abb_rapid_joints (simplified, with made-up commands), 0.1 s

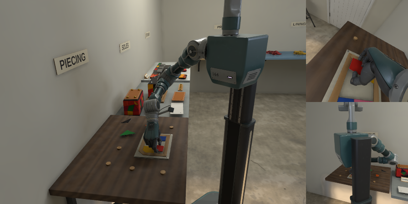R joints -6 55 -28 117 57 -44 -5, 356 -144 837, -13 16 -98, 76 65 1, 27, tips 17 19 107, 16 76 108, 7 45 67, -10 41 59, -22 40 54. Torso joints 795. Base. Camera 885 589 1446, -53 -77 -36, -81 58 -4
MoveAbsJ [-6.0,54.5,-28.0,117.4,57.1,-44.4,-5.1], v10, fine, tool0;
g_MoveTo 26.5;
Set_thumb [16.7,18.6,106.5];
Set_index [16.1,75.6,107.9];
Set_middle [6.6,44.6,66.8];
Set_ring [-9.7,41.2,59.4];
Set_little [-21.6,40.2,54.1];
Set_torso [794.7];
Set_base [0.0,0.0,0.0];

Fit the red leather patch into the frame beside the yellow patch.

MoveAbsJ [-6.4,55.2,-28.5,115.8,61.2,-41.0,-10.1], v80, fine, tool0;
g_MoveTo 11.5;
Set_thumb [16.5,21.7,105.7];
Set_index [16.2,71.6,106.8];
Set_middle [6.6,44.6,66.7];
Set_ring [-9.8,40.8,59.3];
Set_little [-21.3,40.3,54.2];
Set_base [0.1,0.0,0.0];
